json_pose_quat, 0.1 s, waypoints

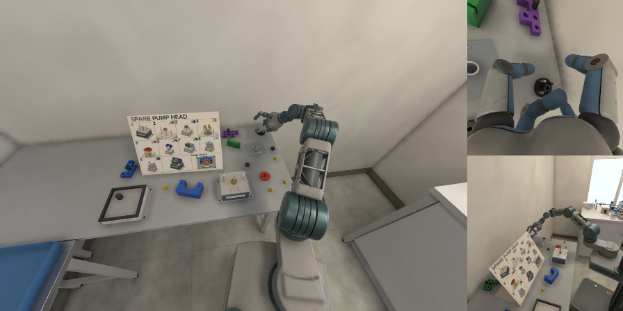R 805 167 935, 35 60 -71, 87 -50 0, 59, tips 0 -39 158, 62 0 158, 0 39 157, 23 0 98. Base. Head 12 49. Camera 17 179 1544, 65 13 -75, 20 -98 0
{"arm": {"position": [0.805, 0.167, 0.935], "rotation": [0.188, -0.802, -0.463, -0.327], "gripper": 0.059, "thumb": [0.000, -0.039, 0.158], "index": [0.062, 0.000, 0.158], "middle": [0.000, 0.039, 0.157], "ring": [0.023, 0.000, 0.098]}, "base": [0.000, 0.000, 0.000], "head": [0.202, 0.851]}

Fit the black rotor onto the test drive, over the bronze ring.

{"arm": {"position": [0.807, 0.165, 0.933], "rotation": [0.181, -0.810, -0.454, -0.325], "middle": [0.000, 0.038, 0.158], "ring": [0.023, 0.000, 0.099]}, "base": [0.000, 0.000, -0.001], "head": [0.190, 0.847]}
